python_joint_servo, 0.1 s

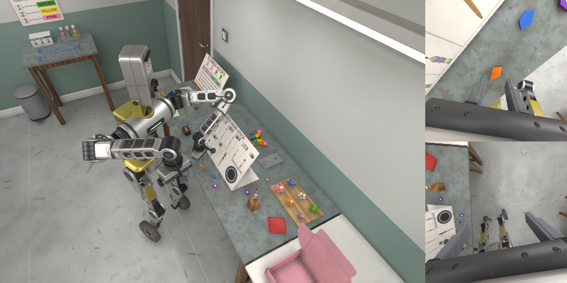R joints 143 29 -127 71 -46 100 -140, 470 -222 466, 0 0 -100, -17 -99 0, 110. L joints 103 35 -145 137 -121 51 113, 248 171 45, 0 0 -100, 9 -100 0, 36. Torso joints 469. Base. Camera 913 -583 1296, -41 55 -73, 80 60 0
right.servo_j([2.500, 0.508, -2.220, 1.241, -0.807, 1.746, -2.436])
right.gripper.move(0.110)
left.servo_j([1.800, 0.608, -2.532, 2.385, -2.109, 0.883, 1.968])
left.gripper.move(0.036)
torso.move(0.469)
base.move(0.000, 0.000, 0.000)

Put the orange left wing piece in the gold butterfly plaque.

right.servo_j([2.500, 0.507, -2.220, 1.240, -0.807, 1.746, -2.436])
left.servo_j([1.788, 0.611, -2.525, 2.383, -2.119, 0.891, 1.969])
